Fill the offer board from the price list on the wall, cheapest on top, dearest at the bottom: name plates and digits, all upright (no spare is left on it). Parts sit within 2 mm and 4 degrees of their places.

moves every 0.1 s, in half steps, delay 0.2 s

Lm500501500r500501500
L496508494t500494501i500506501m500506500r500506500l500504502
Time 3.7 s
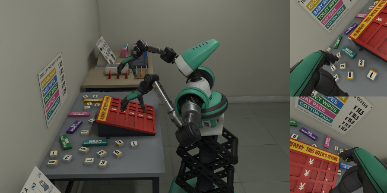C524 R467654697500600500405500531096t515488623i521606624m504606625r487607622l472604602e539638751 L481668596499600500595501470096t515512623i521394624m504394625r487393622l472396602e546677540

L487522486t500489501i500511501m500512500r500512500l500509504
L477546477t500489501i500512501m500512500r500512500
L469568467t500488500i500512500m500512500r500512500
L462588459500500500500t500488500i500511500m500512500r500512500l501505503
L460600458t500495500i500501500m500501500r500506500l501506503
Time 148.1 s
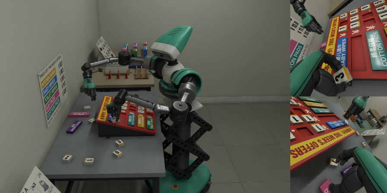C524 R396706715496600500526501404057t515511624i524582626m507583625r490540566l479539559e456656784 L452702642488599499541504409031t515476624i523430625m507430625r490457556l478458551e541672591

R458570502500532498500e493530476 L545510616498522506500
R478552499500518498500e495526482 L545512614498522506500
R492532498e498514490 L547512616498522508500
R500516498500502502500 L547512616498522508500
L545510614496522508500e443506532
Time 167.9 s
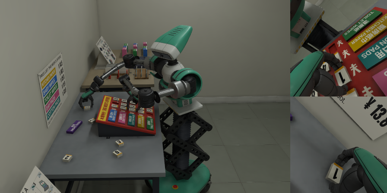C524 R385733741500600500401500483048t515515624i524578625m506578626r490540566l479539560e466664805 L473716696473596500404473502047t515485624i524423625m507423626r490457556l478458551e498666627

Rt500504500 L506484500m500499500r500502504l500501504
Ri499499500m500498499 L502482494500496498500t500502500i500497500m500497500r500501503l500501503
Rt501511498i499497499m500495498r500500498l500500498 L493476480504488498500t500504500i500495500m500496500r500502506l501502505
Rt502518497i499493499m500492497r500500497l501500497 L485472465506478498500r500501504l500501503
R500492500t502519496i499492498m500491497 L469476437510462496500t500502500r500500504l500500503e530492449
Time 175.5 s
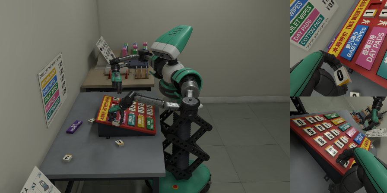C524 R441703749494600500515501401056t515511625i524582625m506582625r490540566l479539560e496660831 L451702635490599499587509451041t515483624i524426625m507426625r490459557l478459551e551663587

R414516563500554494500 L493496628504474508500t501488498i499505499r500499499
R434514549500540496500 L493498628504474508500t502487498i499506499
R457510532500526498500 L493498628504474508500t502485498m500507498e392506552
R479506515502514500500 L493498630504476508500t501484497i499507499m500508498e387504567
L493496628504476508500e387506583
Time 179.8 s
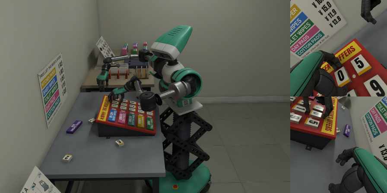C524 R418707767500600500465500406056t515511625i524582625m506582625r490540566l479539560e496660830 L443708709473596502596527497050t515486625i524421626m507420626r490457556l478458551e500671624

L504488500t499504500
L504484500t499503499
L504482498
L506480494t500503500i500497500m500496500r500501502l500501501
L509476482500500498500t501505500i500493500m500492500r500502506l501503503e507482484
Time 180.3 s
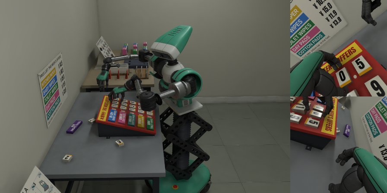C524 R418707767500600500465500406056t515511625i524582625m506582625r490540566l479539560e496660830 L443705709473596502596527497053t514489624i524421626m507421626r490457556l478458551e500670624

L511470466500498496500r500501504l501502505
L512470439502494496500t500502500r500501503
L515472413502490494500r500501505l500500502
L516476395502490492500l500499503e561488425
L517482385502488490500r500500504e573486423
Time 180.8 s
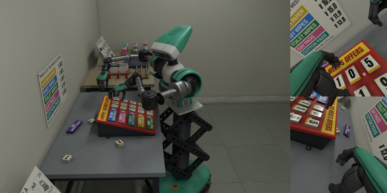C524 R418707767500600500465500406056t515511625i524582625m506582625r490540566l479539560e496660830 L447698697476597502597524501065t515494624i524414626m507413626r490460561l479461556e506666614

L517488381502488490500r500500502l500500503e581490427
L517490381502488490500e587492434
L517494381502488490500e590494444
L517496381500488492500e592494452
L517502379500488492500e592496460
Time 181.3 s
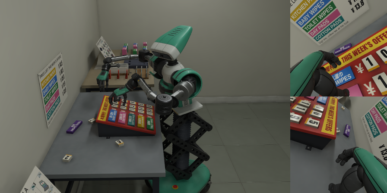C524 R418707767500600500465500406056t515511625i524582625m506582625r490540566l479539560e496660830 L451695668483599502598516511065t515494624i524414626m507413626r490460566l478461559e528664595

L515502379500488490500e587494469
L517508381500486490500e585494475
L517510381500486490500
L517514381500488492500
L517520383500488492500
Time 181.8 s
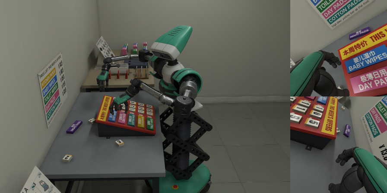C524 R418707767500600500465500406056t515511625i524582625m506582625r490540566l479539560e496660830 L456696636491600500597508522065t515494624i524414626m507413626r490460566l478461559e552662587

L518526389500488492500
L514528399500490492500
L511530422500492494500
L508530446500494496500
L505526470498496498500
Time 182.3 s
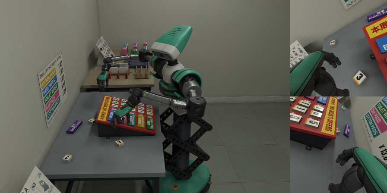C524 R418707767500600500465500406056t515511625i524582625m506582625r490540566l479539560e496660830 L460702607499600500595501532065t515494624i524414626m507413626r490460566l478461559e565663586

L502518488
hold
L500502500
hold
hold
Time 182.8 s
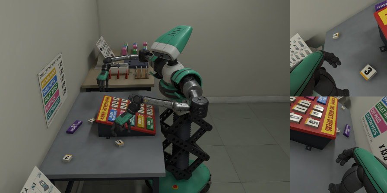C524 R418707767500600500465500406056t515511625i524582625m506582625r490540566l479539560e496660830 L461707602500600500594500534065t515494624i524414626m507413626r490460566l478461559e567663586

hold
hold
L502500500
hold
hold
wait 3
